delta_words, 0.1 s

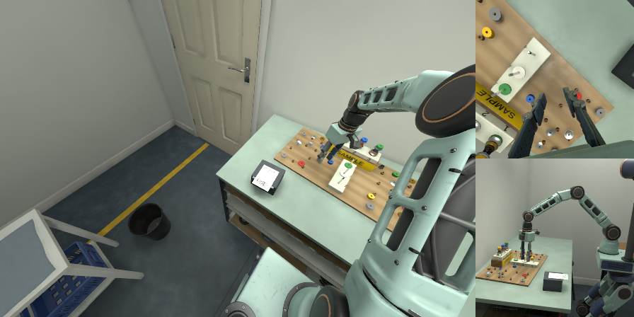R 402 566 456, -1 100 0, -96 -1 -28, 44. Base. Camera 672, 0 78 62, 100 0 0

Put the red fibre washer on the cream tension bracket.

R left 40 down 19 away 19 tipaway 1 ccw 1 B500500500
